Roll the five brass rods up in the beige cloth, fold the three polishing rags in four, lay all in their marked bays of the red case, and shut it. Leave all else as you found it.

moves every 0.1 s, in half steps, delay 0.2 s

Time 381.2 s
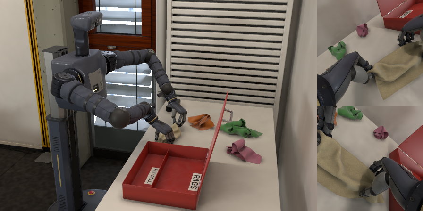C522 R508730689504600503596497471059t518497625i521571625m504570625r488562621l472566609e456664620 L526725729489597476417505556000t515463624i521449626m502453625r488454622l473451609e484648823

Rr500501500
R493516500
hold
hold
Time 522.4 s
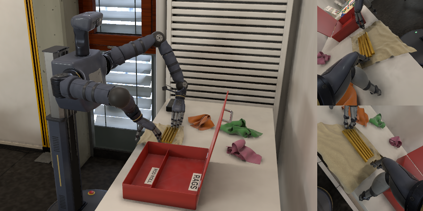C522 R484726689496600500599504512096t515488623i521605624m504606625r487607621l472604602e457638614 L523731756492600505516496599096t515512623i521399626m504394625r488393622l473398604e498615797

L496500489
L497500486
L496500484
L497500486i500494498
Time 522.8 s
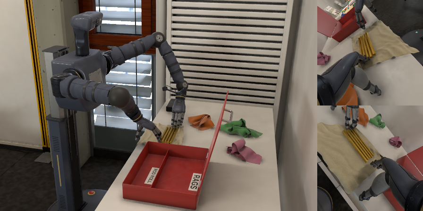C522 R484726689496600500599504512096t515488623i521605624m504606625r487607621l472604602e457638614 L523731754492600505516496599096t515512623i521399626m504394625r488394622l473398604e498616797

L497500490i500493498r500499499e499502503
L497500495i500492497m501499500e499504505
L498500497e499502503
Li500496498
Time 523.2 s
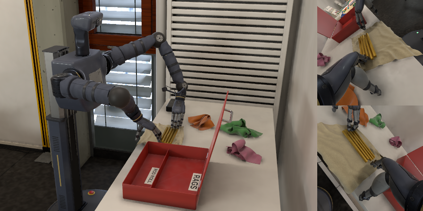C522 R484726689496600500599504512096t515488623i521605624m504606625r487607621l472604602e457638615 L523731752492600505516496599096t515512623i521395625m504394625r488394622l473398604e498616796

hold
Li500499500m500499500
Lr499498500
Li500501500
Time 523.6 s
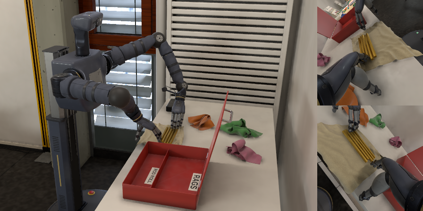C522 R485726689496600500599504512096t515488623i521605624m504606625r487607621l472604602e457638614 L523731751492600505516496599096t515512623i521391623m504394625r488394621l473398603e498616797

Li500501500l499498499
Li500502501r500499500
Lm500499499
Li500502501
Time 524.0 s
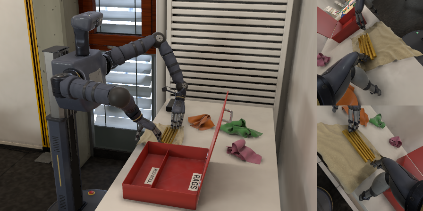C522 R484726689496600500599504512096t515488623i521605624m504606625r487607621l472604602e457638614 L523731751492600505516496599096t515512623i521392623m504394626r487393622l472397603e498616797

hold
Lm499499500
Lr500500499
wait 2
Lr500500501
hold
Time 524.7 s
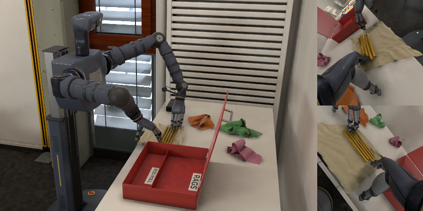C522 R484726689496600500599504512096t515488623i521605624m504606625r487607621l472604602e457638614 L522731751492600505516496599096t515512623i521394624m504393625r487393621l472396602e498616797

hold
hold
Lm501500500
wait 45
R500502500 L500498509500496500500
R500506500498500501500 L499496519501494497500
